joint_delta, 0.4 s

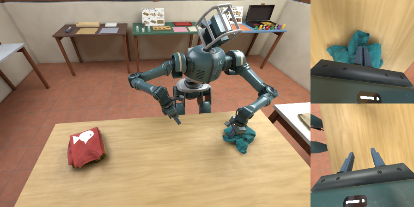R joints 61 73 -46 108 -73 83 -60, 436 -286 193, 16 50 -85, 98 1 18, 50. L joints 73 24 -78 89 -106 95 -34, 483 82 47, -1 1 -100, -99 11 1, 3. Torso joints 345. Base. Camera 956 -481 842, -71 8 -70, 11 99 1

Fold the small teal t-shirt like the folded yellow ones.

L502499501499501502500502 B500500500
